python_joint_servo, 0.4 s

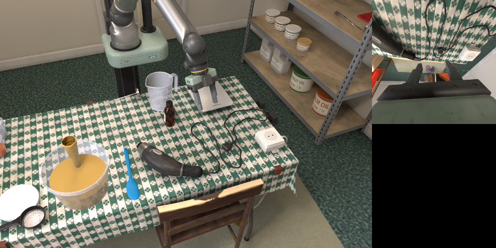R joints -11 40 6 79 -4 36 2, 719 179 210, 41 13 -90, -27 96 1, 60. Torso joints 492. Base. Camera 1511 -201 965, -67 25 -70, 34 94 1
arm.servo_j([-0.186, 0.696, 0.102, 1.376, -0.073, 0.626, 0.029])
arm.gripper.move(0.060)
torso.move(0.492)
base.move(0.000, 0.000, 0.000)

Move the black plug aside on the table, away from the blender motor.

arm.servo_j([-0.261, 0.878, 0.088, 1.208, -0.104, 0.519, 0.052])
